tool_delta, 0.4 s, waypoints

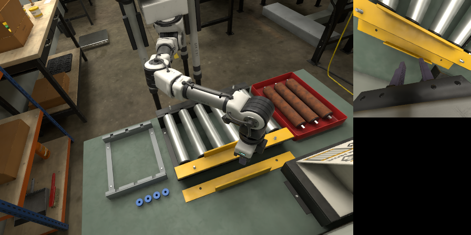R 143 604 314, 0 100 1, 57 -1 82, 34. Base. Camera 768, -11 76 64, 99 15 0

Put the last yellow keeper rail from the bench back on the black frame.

R485487517500500412485 B500500500
